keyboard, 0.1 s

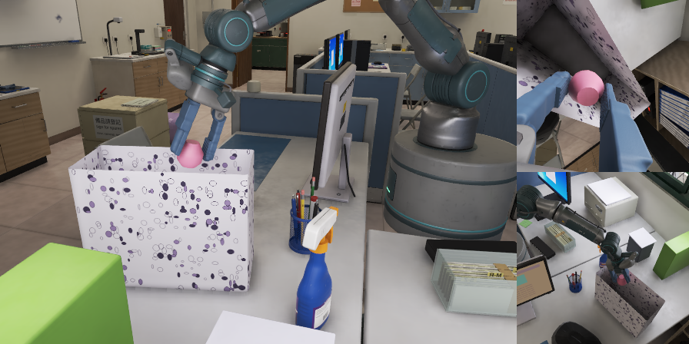R -156 247 736, -40 90 -16, -79 -43 -44, 52. Camera 543, 0 37 93, 100 -1 0

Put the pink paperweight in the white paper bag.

> d1 f19 i1 l1 x10
